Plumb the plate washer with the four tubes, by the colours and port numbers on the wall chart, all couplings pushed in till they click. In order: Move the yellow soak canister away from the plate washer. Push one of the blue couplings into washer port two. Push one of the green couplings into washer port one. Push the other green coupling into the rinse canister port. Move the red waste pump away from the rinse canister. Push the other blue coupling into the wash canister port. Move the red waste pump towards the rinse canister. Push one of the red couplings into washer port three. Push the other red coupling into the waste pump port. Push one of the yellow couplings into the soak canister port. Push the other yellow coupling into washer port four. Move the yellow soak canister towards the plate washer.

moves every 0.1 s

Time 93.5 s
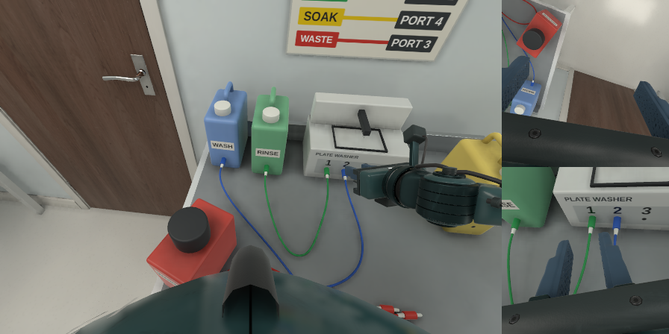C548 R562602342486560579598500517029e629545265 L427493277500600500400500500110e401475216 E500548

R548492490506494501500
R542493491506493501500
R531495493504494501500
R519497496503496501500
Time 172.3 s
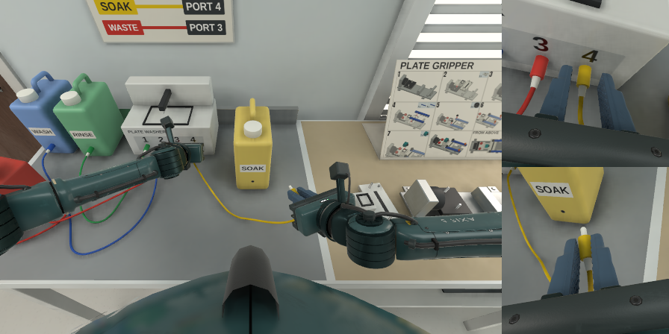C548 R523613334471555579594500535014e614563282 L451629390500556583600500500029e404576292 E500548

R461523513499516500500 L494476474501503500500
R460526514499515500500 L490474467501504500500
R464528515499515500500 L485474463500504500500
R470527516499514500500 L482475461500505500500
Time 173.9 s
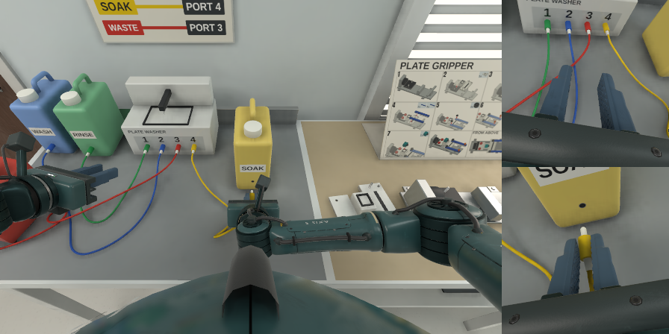C548 R501633346499557582600500501014e575585295 L420599339524553581596500472029e365539241 E500548

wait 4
R501500500
hold
hold
hold
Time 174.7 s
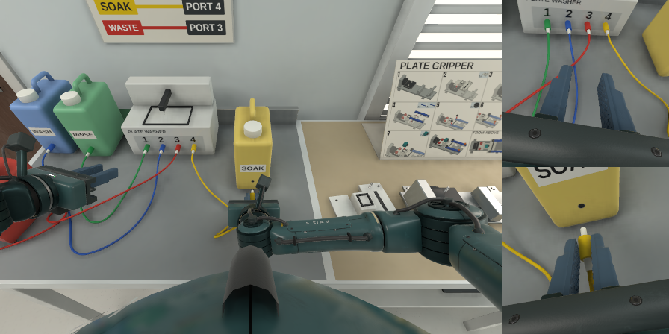C548 R501633346499557582600500501014e575585295 L420599339524553581596500472029e365539241 E500548

R500501503
R500501507
R501501511500501500500
R501501514
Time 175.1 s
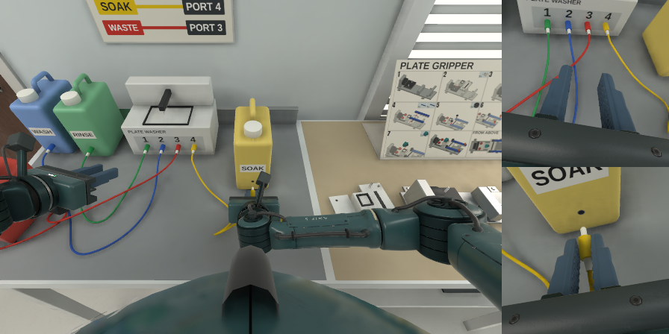C548 R502633349500557582600500500014e575585296 L420599339524553581596500472029e365539241 E500548

R500501514
R500500513
R500500512
R500500511e497495505
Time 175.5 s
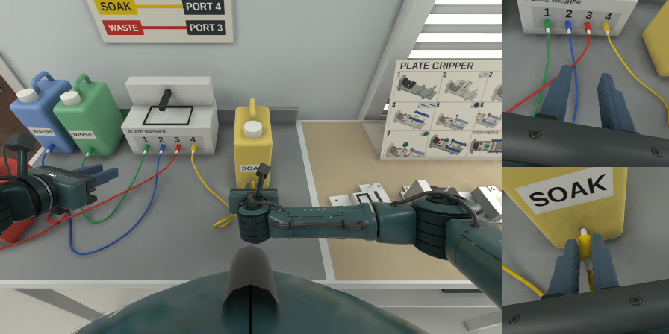C548 R502633355500557582600500500014e574584297 L420599339524553581596500472029e365539241 E500548

R500500511
R500500514
R500500513
R501500513
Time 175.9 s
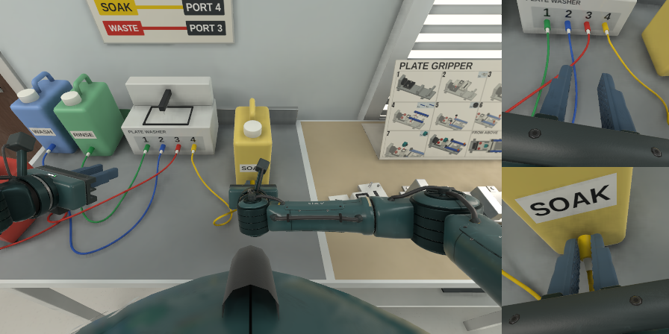C548 R502633358500558581600500500014e573582299 L420599339524553581596500472029e365539242 E500548

R501501511502500500500 L499501502
R501500508
R501500503
R501500498
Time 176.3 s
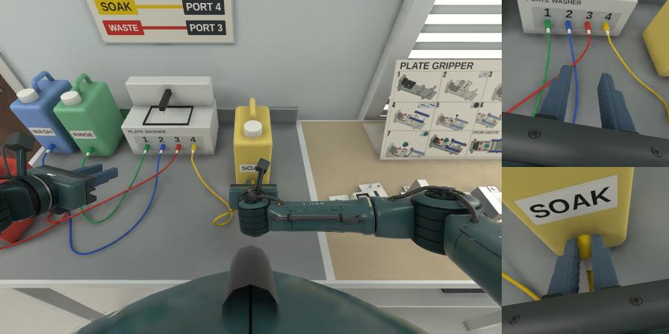C548 R502633357500557582600500500014e573582298 L420599339524553581596500472029e365539241 E500548

R501500497
hold
hold
R501500498500501500515
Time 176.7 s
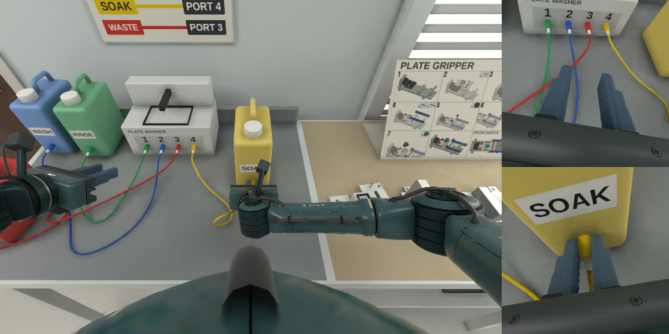C548 R502633357500557582600500500014e573583298 L420599339524553581596500472029e365539241 E500548

R501499498
R500496497
R500491494500500500527
R500481488
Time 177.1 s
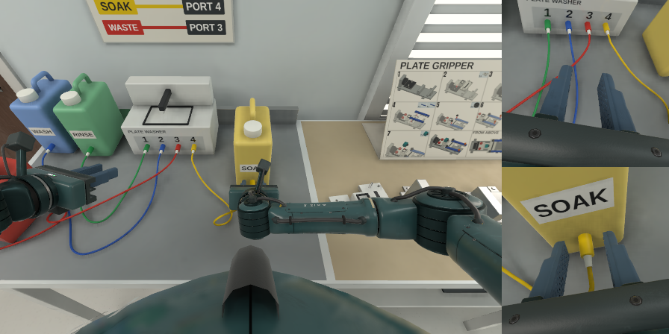C548 R502630355500557582600500500042e574582298 L420599339524553581596500472029e365539241 E500548

R499471483
R498461480499500501500
R497454481
R497449486499501501500
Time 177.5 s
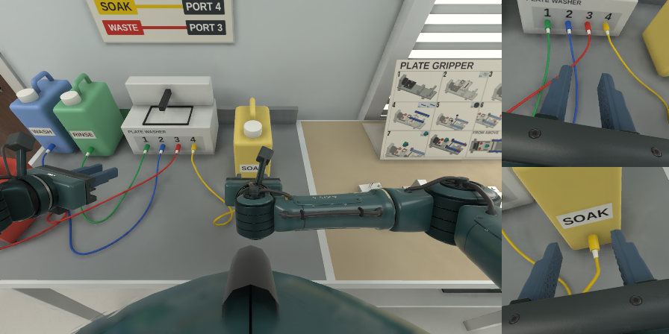C548 R501612347499558582600502500052e576578300 L420599339524553581596500472029e365539241 E500548

R497445492
R498444499501500500500
R500446506
R502452516
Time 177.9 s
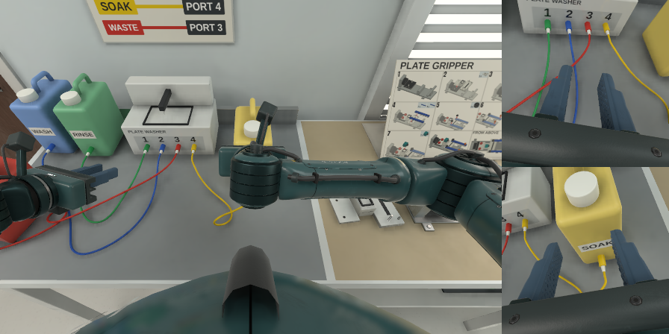C548 R500588347499557582600502500052e575570305 L420599339524553581596500472029e365539241 E500548

R502460525501500499500
R502474530
R501487530500500499500
R501496523499499499500
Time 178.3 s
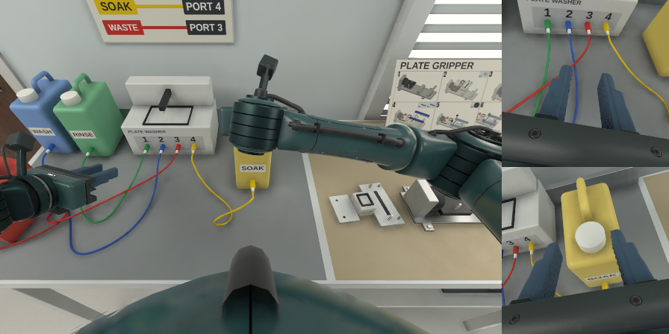C548 R501579360500557582600501500052e575562308 L420599339524553581596500472029e365539241 E500548

R501501513
R501502506
hold
hold
hold
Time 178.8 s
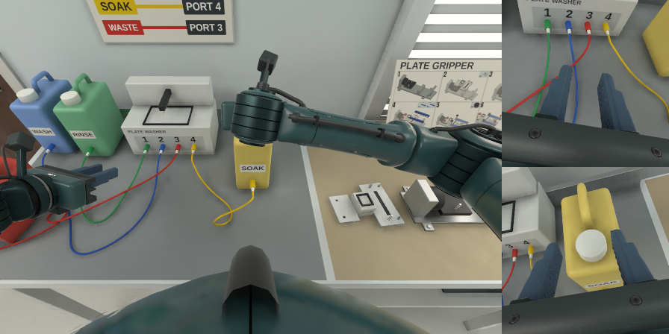C548 R502579362499557582600501500052e575561308 L420599339524553581596500472029e365539241 E500548

R500502503
R500504508500500499500
R500508516
R500510522
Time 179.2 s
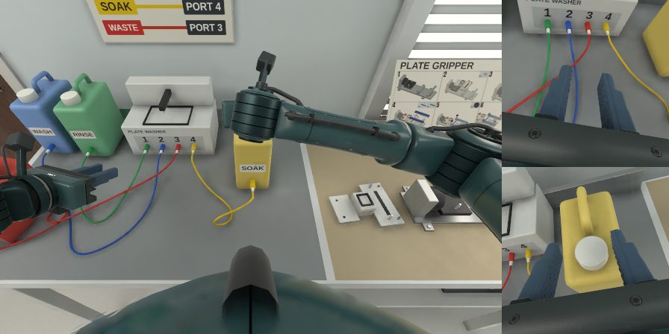C548 R502582367500557582600500500052e575561309 L420599339524553581596500472029e365539241 E500548

R500511526
R500512527
R500513525
R500512522
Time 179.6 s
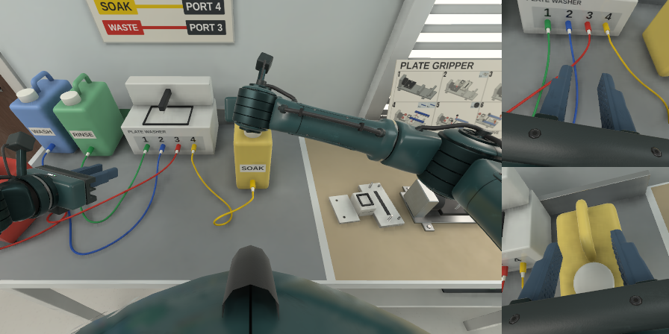C548 R502587378500558582600499500052e573562309 L420599339523553581596500472029e365539241 E500548

R500512520
R500512518
R499511515
R499509514
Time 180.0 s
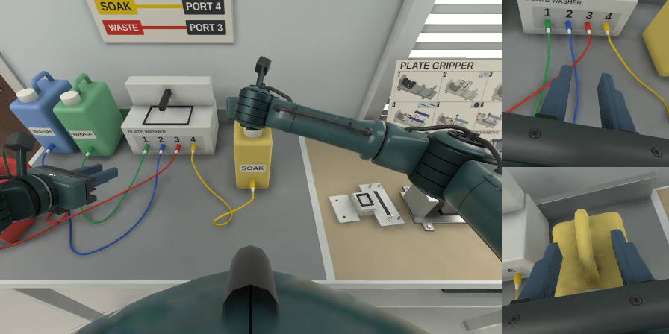C548 R502592386500558582600500500052e570563309 L420599339523553581596500472029e365539241 E500548

R500507511
R500505506
R500502502
R500500501
hold
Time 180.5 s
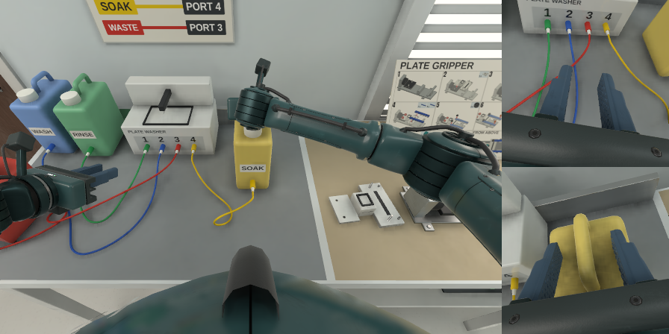C548 R502594389500557582600500500052e568564309 L420599339524553581596500472029e365539241 E500548

R500499500500500500460
R500500500500500500460
R500500500500500500460
R500500500500500500460
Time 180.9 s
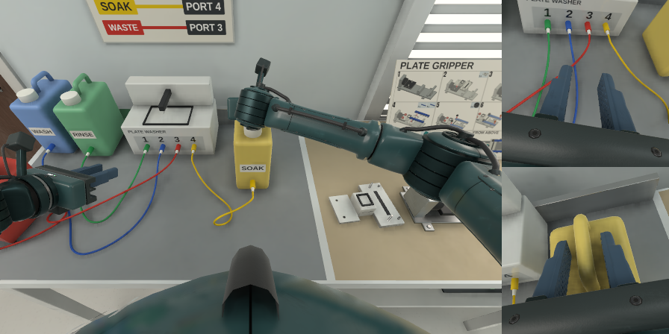C548 R502594389500557582600500500033e568564309 L420599339524553581596500472029e365539241 E500548

hold
hold
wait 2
R500499500
R500497500
